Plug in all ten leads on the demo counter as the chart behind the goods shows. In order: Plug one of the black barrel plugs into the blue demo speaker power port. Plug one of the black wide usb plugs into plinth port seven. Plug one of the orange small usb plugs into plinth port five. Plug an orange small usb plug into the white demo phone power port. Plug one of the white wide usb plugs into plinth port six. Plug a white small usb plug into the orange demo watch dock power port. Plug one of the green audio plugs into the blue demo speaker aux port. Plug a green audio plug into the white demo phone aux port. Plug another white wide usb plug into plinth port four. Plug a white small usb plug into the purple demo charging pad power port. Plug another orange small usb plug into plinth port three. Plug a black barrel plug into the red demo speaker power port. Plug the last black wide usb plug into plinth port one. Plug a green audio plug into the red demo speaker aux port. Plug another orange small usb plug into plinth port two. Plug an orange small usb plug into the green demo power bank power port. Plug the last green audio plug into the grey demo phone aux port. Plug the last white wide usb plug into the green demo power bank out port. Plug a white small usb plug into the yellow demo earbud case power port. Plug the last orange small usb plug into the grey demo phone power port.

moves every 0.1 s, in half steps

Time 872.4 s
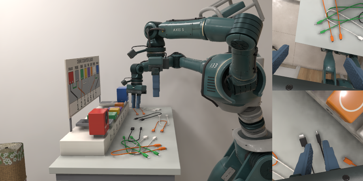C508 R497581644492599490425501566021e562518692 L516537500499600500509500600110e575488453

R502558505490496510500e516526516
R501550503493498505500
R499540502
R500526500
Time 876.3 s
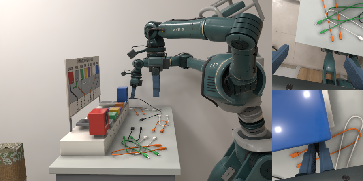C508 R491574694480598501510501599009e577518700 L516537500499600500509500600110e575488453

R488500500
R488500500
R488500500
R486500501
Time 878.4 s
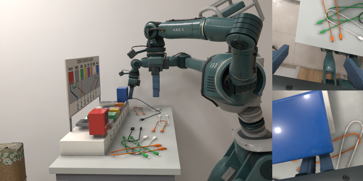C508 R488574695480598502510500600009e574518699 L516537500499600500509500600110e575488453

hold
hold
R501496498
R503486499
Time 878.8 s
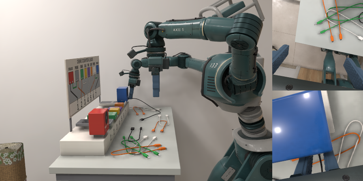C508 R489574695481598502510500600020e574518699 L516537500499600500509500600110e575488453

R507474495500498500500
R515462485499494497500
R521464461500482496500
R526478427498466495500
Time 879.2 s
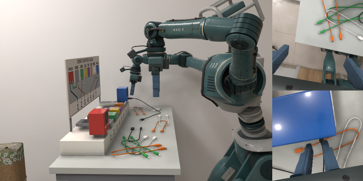C508 R492567690482598501503500600020e576517699 L516537500499600500509500600110e575488453

R526492405499454493500
R527498396500448491500e485484490
R526500393503448490500
R528500394503448490500
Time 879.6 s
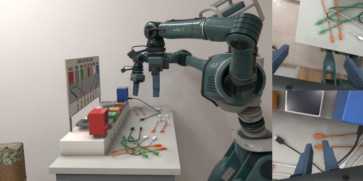C508 R497566668488599496466500594020e573514698 L516537500499600500509500600110e575488453

R528502394503448490500
R527504396502448492500
R525510404504452493500
R522520418504458493500e462488470
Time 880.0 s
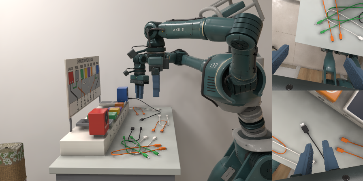C508 R503567646496600496433500574020e565513692 L516537500499600500509500600110e575488453

R514526441502470496500e471494478
R507526470501486498500
R503520490500496500500
R501510498
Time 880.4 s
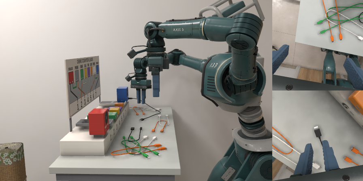C508 R505572638498600498423500564020e561513689 L516537500499600500509500600110e575488453

hold
hold
R500514500496498503507
R501530503493494505500
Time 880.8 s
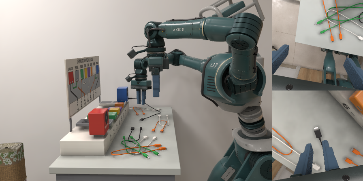C508 R505573637498600496423500564020e561513690 L516537500499600500509500600110e575488453

R502546505488492509500
R502558505484492512500
R503560504487494511500
R501558503489494508500
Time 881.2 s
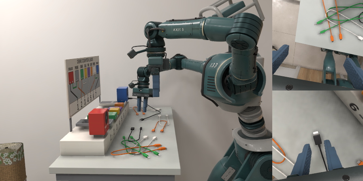C508 R505585639490599487419500559027e566521695 L516537500499600500509500600110e575488453

R499548502
R499538502496500503500e500506500
R500526500499500502500e500500500
R500514500e496508498
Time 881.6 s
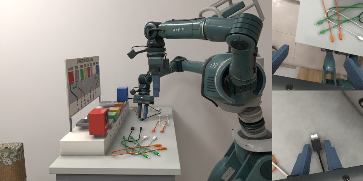C508 R505594639489598483418500558027e567523695 L516537500499600500509500600110e575489453

R500506500e498502499
hold
hold
hold
R500500500500500500473
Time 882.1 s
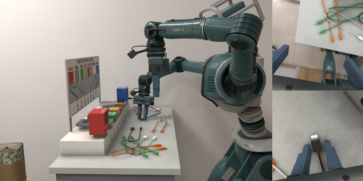C508 R505595639489598484418500558027e566524695 L516537500499600500509500600110e575489453

hold
hold
hold
hold
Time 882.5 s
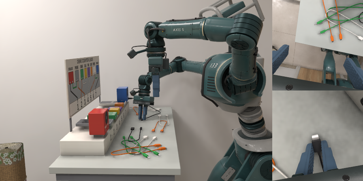C508 R505595639489598484418500558016e566524695 L516537500499600500509500600110e575489453

hold
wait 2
R499486502500502500500
R497470505500508500500
R490454518500524500500
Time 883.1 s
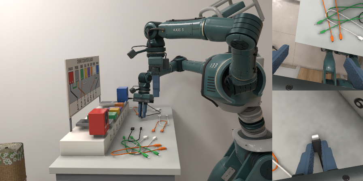C508 R505590640488598484421500562016e567523696 L516537500499600500509500600110e575489453

R480448532500540500500
R474460543500550500500
R472480546500556500500
R471492550500558500500
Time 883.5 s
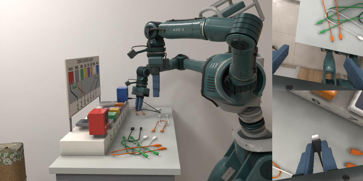C508 R499583649483598490451501587016e570520697 L516537500499600500509500600110e575489453

R472498551502556501500
R472502551502556501500e500496500
R472506551500556500500e496496498
R473512545500550500500e491500495
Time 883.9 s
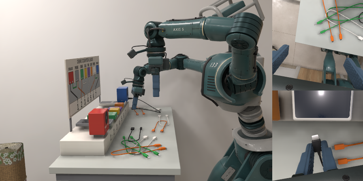C508 R493584660480598498491501600016e570520697 L516537500499600500509500600110e575488453

R475520539500542500500e488504493
R481520526502528501500e489506494
R491520513502514501500e493506496
Re496504498
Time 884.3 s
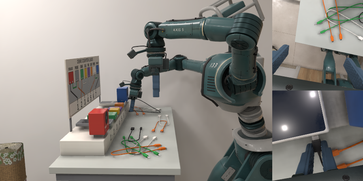C508 R490588665480598502510500600016e567521696 L516537500499600500509500600110e575488453

R497504501
hold
R500500500
hold
R498500499
R494500499498500499500
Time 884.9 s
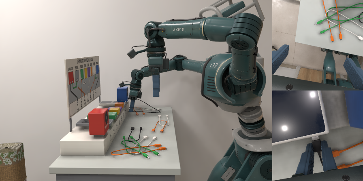C508 R490588665480598502509500600016e567521696 L516537500499600500509500600110e575488453

R491500500
R491500500
R489498499
R488498500
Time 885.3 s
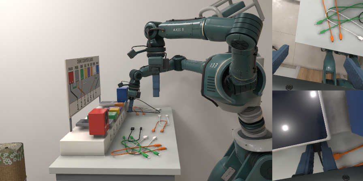C508 R488588665481598501510501600016e566521695 L516537500499600500509500600110e575488453

R488498500
R486498501
R483500502
R481500501
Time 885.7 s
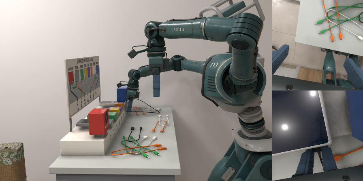C508 R486588665482598501509501600016e564522693 L517537500499600500509500600110e575488453

R481500501
R481500501
R478500502
R497500501501500503500
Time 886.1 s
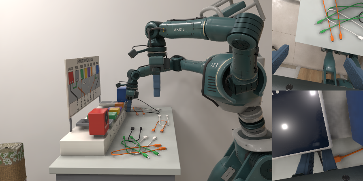C508 R486588665483599501510501600016e563522693 L517537500499600500509500600110e575488453

hold
hold
hold
hold
hold
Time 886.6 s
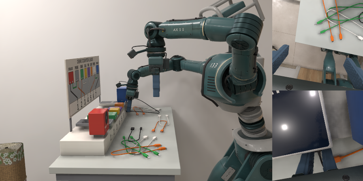C508 R486588665482598501510500600016e563522693 L517537500499600500509500600110e575488453

R498500499500500504500
R500500500
hold
hold
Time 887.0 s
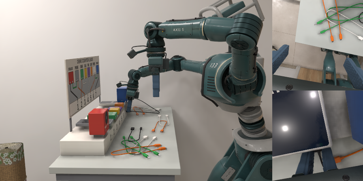C508 R486588665481598501510501600016e564522694 L516537500499600500509500600110e575488453

R500498500500500500514
R500498500500500500511
hold
hold
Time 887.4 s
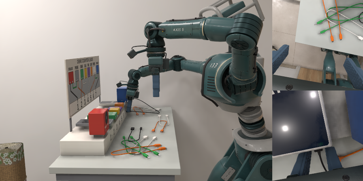C508 R486588665481598501510501600027e564522694 L516537500499600500509500600110e575488453

R503496499
R503488499
R504474500
R507456499500498500500
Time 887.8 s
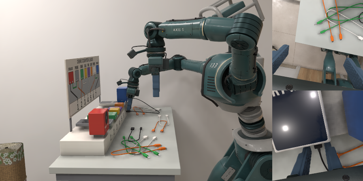C508 R487584665481598501509501600027e565521694 L516537500499600500509500600110e575488453

R513444500500486500500
R521442503499468497500
R526454503501450494500
R528474506502440492500e516494509
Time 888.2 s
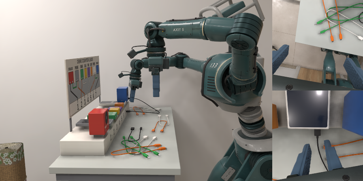C508 R491573666483599497481500598027e569518696 L516537500499600500509500600110e575488453

R527490508501436494500e518498510
R529498509503434495500e516500509
R529500509503434495500
R527498508503434495500
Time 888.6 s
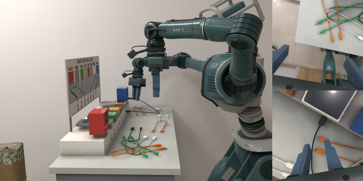C508 R498572668490599491436500577027e573518698 L516537500499600500509500600110e575489453

R528500511506434494500
R528500511506434494500
R528500511505434496500
R527500513505434498500e517496507
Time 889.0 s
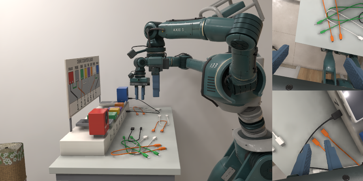C508 R504572670497600492407500537027e575520700 L516537500499600500509500600110e575489453

R526502512505438498500
R522500510505446498500
R517500507504458500500
R511500506503472499500
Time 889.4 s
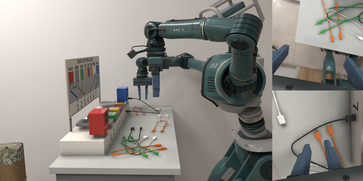C508 R508572672500600496400500500027e578520701 L516537500499600500509500600110e575489453

R507500504503484499500
hold
R500500500
hold
hold
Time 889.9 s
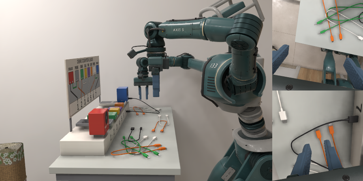C508 R509572672500600497400500495027e579520701 L516537500499600500509500600110e575489453

R498508504489498499496
R498518508478496499500
R497538510476494498500
R498558508480494498500
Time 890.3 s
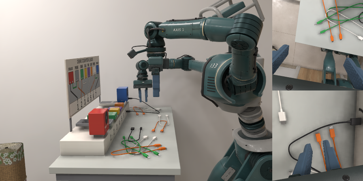C508 R508578674501598482400500492023e580522702 L517537500499600500509500600110e575489453

R498566504487498500500
R500564500496500500500
R502556501e494510499
R500544500e498504499
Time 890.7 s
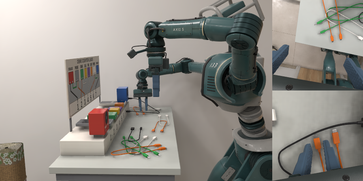C508 R508591674502598479400500491023e580527702 L516537500499600500509500600110e575488453

R500530500
R500516500
R500506500
hold
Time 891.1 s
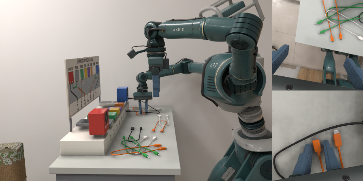C508 R508595674502598479400500491023e579527702 L516537500499600500509500600110e575488453

hold
R500500500500500500477
hold
hold
hold
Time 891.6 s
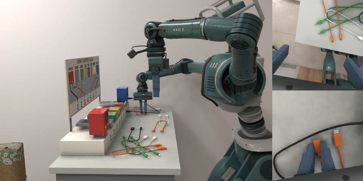C508 R508595674502598479400500491012e579527702 L516537500499600500509500600110e575488453

hold
hold
R499486506
R497468510500502500500
R494446499500512500500
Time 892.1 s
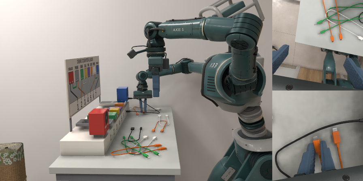C508 R508591675501598479400500492012e580527702 L516537500499600500509500600110e575488453

R489436483500524500500
R481454460501540498500
R475480441501556498500
R472494435500562500500e474488488
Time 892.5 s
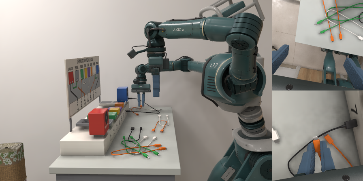C508 R504582667496598480402501522012e577524701 L516537500499600500509500600110e575488453

R472498435499562502500e475482487
R474500436500564500500
R474500436500564500500
R472498435500564500500
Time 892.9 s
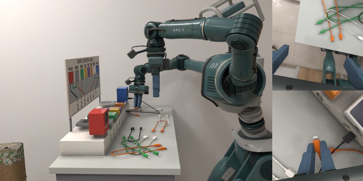C508 R498581653487598484423500564012e571521697 L516537500499600500509500600110e575489453

R474500436500564500500
R474500436499564502500
R475500437499564502500e454484464
R475502437498564499500e448480453
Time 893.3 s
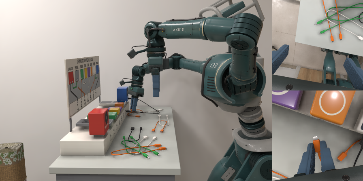C508 R492582639481598492462500592012e560518690 L516537500499600500509500600110e575488453

R474506438498562499500
R475518445500556500500
R476526455499548502500
R483528473499530502500
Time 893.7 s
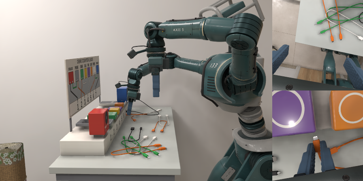C508 R486585627480598500503501600012e549517679 L516537500499600500509500600110e575488453

R491524488500514500500
R496514495
hold
hold
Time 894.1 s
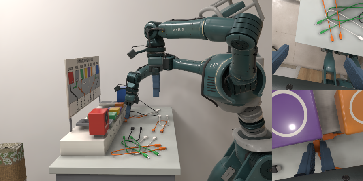C508 R485588625480598501510501600012e547518677 L516537500499600500509500600110e575488453

hold
R499500502
R495500502498500499500
R492500502
R490500501
